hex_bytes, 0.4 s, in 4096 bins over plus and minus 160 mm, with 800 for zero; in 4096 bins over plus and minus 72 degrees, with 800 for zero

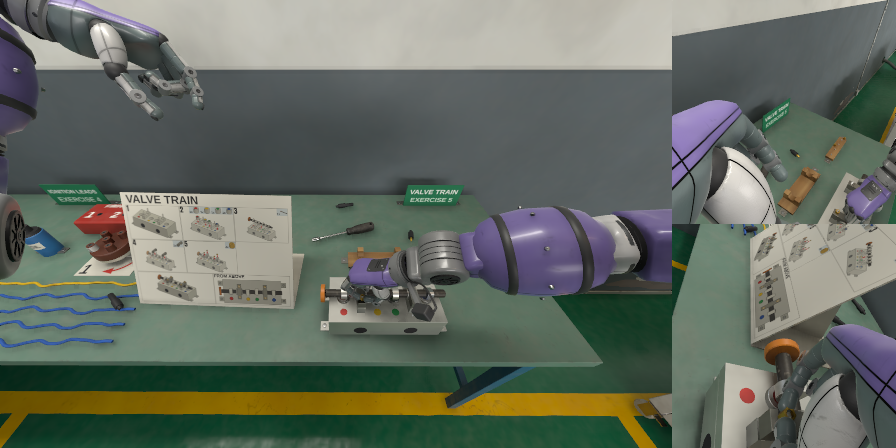R 58 467 260, -4 100 2, -89 -4 45, 0, tips 17 36 105, 20 55 108, 6 45 63, -11 42 56. L -224 87 344, 49 77 -40, -64 0 -77, 25, tips 15 -19 125, 15 -75 125, 6 -43 74, -10 -40 66. Base. Head 0 42. Camera 575, 0 67 74, 100 0 0

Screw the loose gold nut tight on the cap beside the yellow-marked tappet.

7F57EE8038027CCC27FFF8128027FF800800800800800800800800800800800800800800800BD9800800800800800800800800800800800800800800800800800
